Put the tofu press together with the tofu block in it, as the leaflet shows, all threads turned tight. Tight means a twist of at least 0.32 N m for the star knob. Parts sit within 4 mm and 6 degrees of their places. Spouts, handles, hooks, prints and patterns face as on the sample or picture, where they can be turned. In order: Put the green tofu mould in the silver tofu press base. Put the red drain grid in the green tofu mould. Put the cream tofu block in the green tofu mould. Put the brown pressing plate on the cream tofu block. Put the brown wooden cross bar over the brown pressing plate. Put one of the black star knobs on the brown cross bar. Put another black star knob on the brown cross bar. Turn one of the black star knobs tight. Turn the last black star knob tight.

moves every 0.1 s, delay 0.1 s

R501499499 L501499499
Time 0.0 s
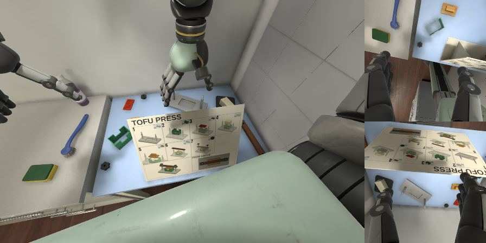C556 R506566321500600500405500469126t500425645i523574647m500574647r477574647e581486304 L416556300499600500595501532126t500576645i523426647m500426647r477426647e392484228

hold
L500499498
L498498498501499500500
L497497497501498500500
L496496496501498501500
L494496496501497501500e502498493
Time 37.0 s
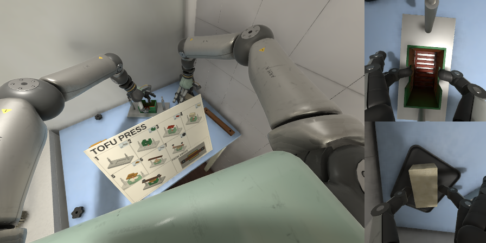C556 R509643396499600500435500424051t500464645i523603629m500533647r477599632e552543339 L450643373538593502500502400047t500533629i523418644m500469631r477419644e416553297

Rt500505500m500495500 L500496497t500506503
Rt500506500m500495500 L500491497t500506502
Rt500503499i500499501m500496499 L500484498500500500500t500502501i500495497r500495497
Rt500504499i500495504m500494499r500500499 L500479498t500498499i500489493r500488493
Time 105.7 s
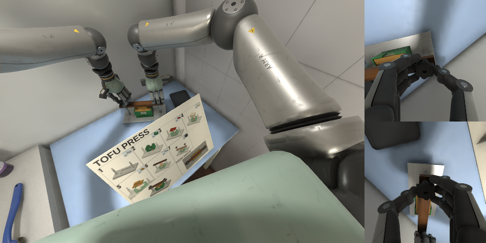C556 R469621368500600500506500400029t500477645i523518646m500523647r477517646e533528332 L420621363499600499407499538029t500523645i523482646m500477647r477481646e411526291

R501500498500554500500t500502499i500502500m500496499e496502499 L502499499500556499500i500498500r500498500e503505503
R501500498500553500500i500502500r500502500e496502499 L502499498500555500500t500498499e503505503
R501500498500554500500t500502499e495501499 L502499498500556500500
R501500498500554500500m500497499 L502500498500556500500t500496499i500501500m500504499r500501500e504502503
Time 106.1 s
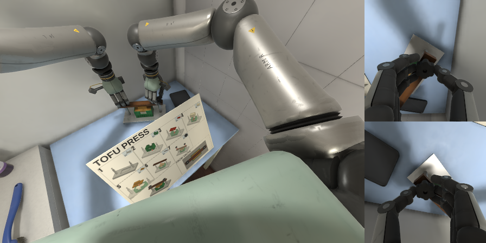C556 R469621368500600500441500420029t500476645i523520646m500523647r477519646e532528332 L420621363499600499455500590030t500524645i523481646m500477647r477479646e411526291

R501500498500553500500t500503499m500496499e496504500 L501499498500556500500t500493498i500502500m500505499r500502500e502505503
R501500499500552500500t500506499i500499500m500495499r500499500e496500499 L501499499500555499500t500490497i500504499m500507498r500504499e502506502
R501499499500553500500t500508497i500497499m500494498r500497499e496502499 L501499498500555499500e504503503
R501499498500554500500t500509497m500493498e497503500 L501499498500555500500t500492498e504502502
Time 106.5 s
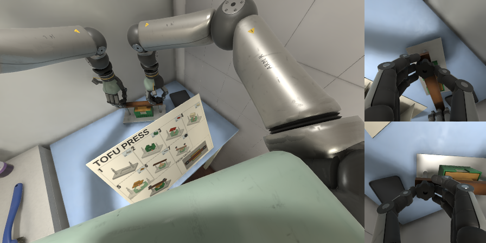C556 R469621367500600500400500496029t500476645i523520646m500523647r477520646e532528332 L421621363499600499546501589028t500523645i523483646m500477647r477481646e411526291

R501499499501553500500e497504500 L501499498500555500500t500495499i500499500m500506499r500499500e504502502
R501499499501553500500t500507498e496503500 L500499498500555500500t500497499m500505499e503503502
R500499499500552500500e496501499 L500499498500554500500t500498499i500498501m500505499r500498501
R500499499500543500500t500506498 L500500498500545500500t500498500i500498501r500498501
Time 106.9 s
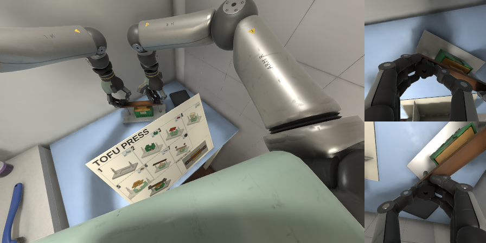C556 R469621367500600500427500568028t500477645i523518645m500523647r477518645e532528332 L421621363499600499596501527029t500523645i523483645m500476647r477482646e411525291

R501499499500532500500e497504500 L500499498500534500500t500498500
R501499499500518500500i500501500 L500499498500519499500m500504499
Rt500505499m500494499r500501501 Lt500498499i500499500r500499500
R501499499500501500500t500504499
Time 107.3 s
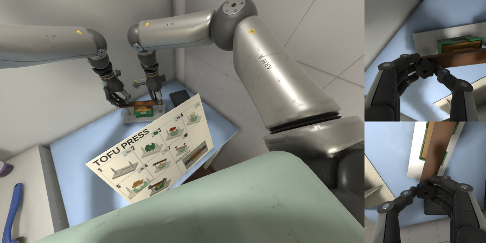C556 R468621367500600500458500591028t500477645i523518645m500523647r477517645e532529333 L420621363499600499599501486029t500524645i523482646m500476647r477480646e412523291

Rt500503500i500502501m500495499r500502501 Li500499500r500499500
R501499499t500502499i500501500m500496499r500501500 Lt500499500m500502500
Rt500501500m500499500r500500499 Lm500501500
Rt500500499i500499500m500501500 Lt500500501m500499500
Ri500500499 Lt500501500
R501499499500499500500t500499500i500501500m500501500r500501501 L501499498500499500500i500499500m500499500r500499500
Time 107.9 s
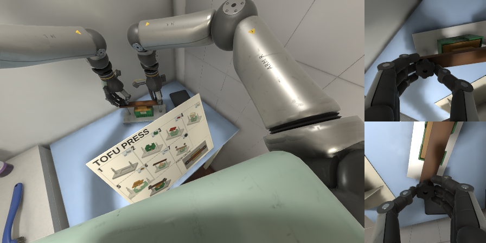C556 R469621368500600500459500591030t500475645i523519646m500524647r477518645e532529333 L420621363499600499599501486031t500525646i523481646m500476647r477479646e412523290

Rt500499500i500502500m500501500r500502501 Lt500501500i500498500m500498500r500498500
Rt500497500i500504500m500504499r500504500 L501499499500497500500t500503500i500496500m500496500r500496500
Rt500493500i500508501m500507500r500509500 L501499499500488501500t500506500i500491500m500493500r500493500
Rt500490500i500510501m500508500r500511501 L501499499501476501500t500509499i500489500m500492499r500490500
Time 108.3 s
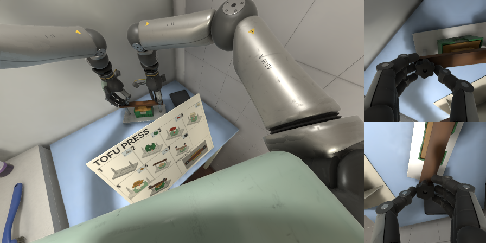C556 R469621368500600500458500591034t500474645i523521645m500526647r477521646e532529333 L421621363499600499600501491035t500526646i523478646m500473647r477477646e412523290

Rt500493500i500509501m500505500 L501499499501463500500t500507499m500495499
R500499498500499500500t500496500 L500499499500452500500
Rt500499500r500503500 L500500499500447500500t500502500
Ri500502500 L501500499500446500500m500501500
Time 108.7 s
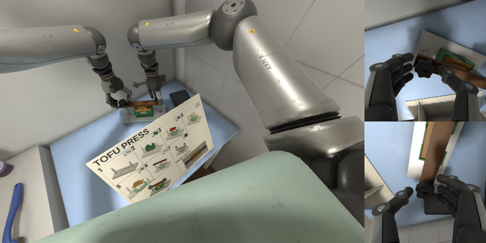C556 R468621367500600500458500591048t500466645i523531646m500532647r477531647e532529333 L421621363499600500583501556049t500534645i523468646m500467646r477468647e410528291

L501499498500446500500
L501499498500446501500e502507503
R501499499500499500500 L500499498500446501500e505501503
R501499499500497500500 L501499498500447500500e505502503
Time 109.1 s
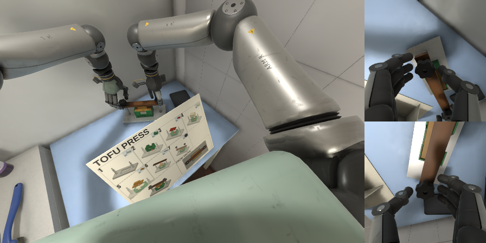C556 R468621368500600500457500590048t500466645i523532646m500532647r477532647e532529332 L420622363499600500518501598048t500534645i523468646m500468646r477468646e409531291

R501500498500489500500 L501499499500446500500e504505503
R501500498500478500500 L501499499500447500500e504503503
R501500499500464500500 L501499498500446500500e504502503
R501499499500453500500 L501499498500447500500e504502502
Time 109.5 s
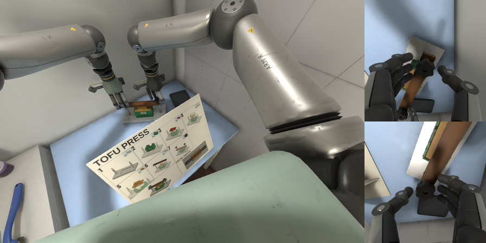C556 R469622367500600500437500577048t500466645i523532646m500532647r477532647e532528332 L421622363499600499449500586048t500534645i523468646m500468646r477468646e409531291

R500498498500448501500 L501500498500447500500e504502502
R500499498500447501500 L501499498500447501500e504502502
R501499499500447500500 L500499499500447501500e504504503
R501499499500446500500e495498498 L501499499500446500500e504504502
